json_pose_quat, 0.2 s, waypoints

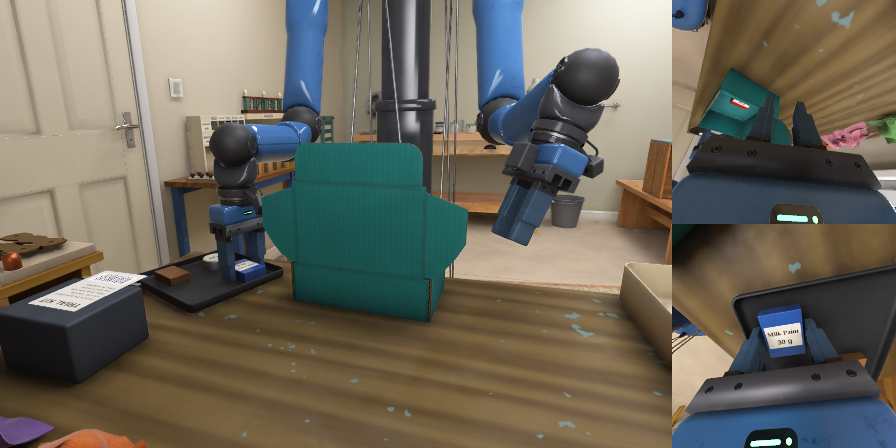R 486 -228 20, 0 0 -100, 92 -40 0, 56. L 525 218 125, 23 -36 -91, 89 45 5, 28. Base. Camera 1119 135 288, -93 -27 -26, -27 96 -2
{"right": {"position": [0.486, -0.228, 0.020], "rotation": [0.000, -0.837, -0.547, 0.000], "gripper": 0.056}, "left": {"position": [0.525, 0.218, 0.125], "rotation": [0.195, 0.515, 0.829, -0.094], "gripper": 0.028}, "base": [0.000, 0.000, 0.000]}

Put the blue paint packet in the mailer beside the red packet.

{"right": {"gripper": 0.053}}
